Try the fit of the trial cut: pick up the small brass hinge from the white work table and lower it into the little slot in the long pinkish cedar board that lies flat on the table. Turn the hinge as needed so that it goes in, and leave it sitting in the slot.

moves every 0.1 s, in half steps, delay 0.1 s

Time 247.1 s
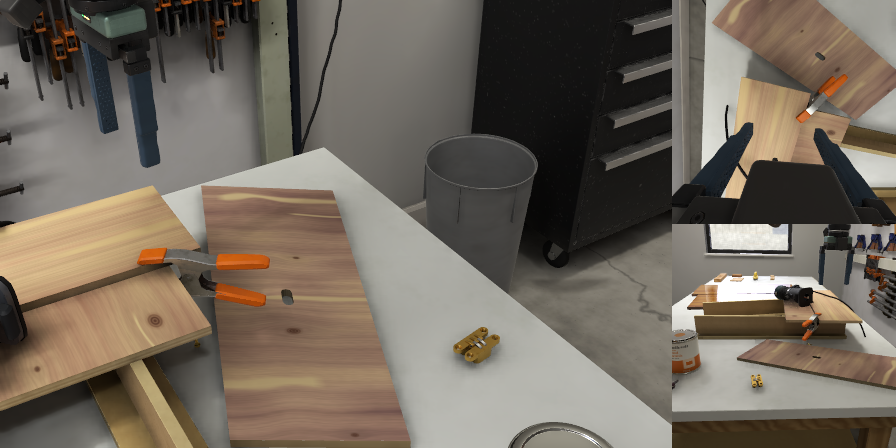C533 R449602435500600500562500422080e424544364

hold
R514504497500494500500
R533510494502482500500
R561520487502468498500
R584528483502456498500
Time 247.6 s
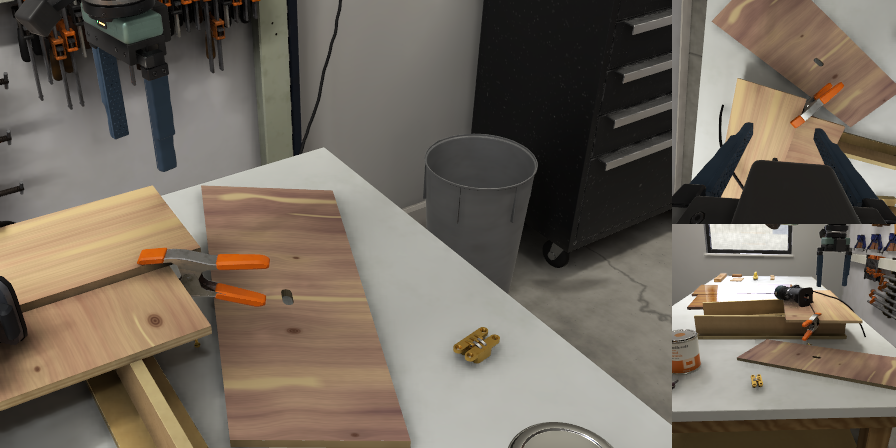C533 R456605433501600501572500431080e428548363

R600534480504448497500
R606536479506444497500
R608536478506442497500
R607536476504440499500
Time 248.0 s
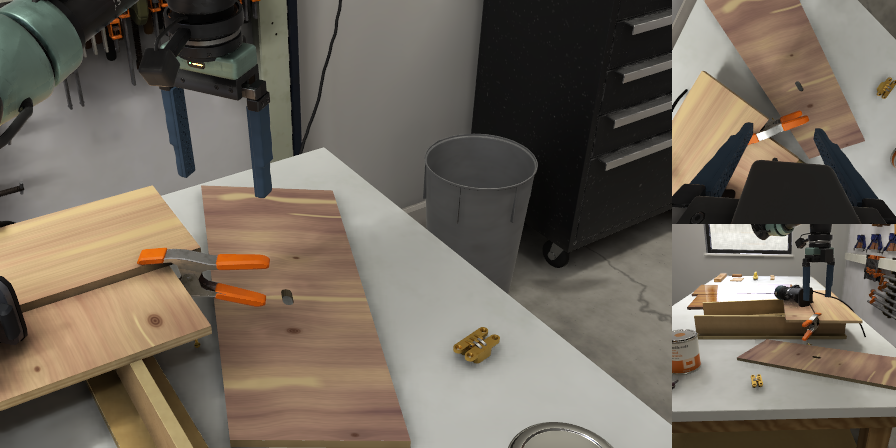C533 R479613429502600505594500466080e443558360

R608536478504440499500
R608538478506442499500
R606538479506442499500e575520488
R606538477504442501500e565512500
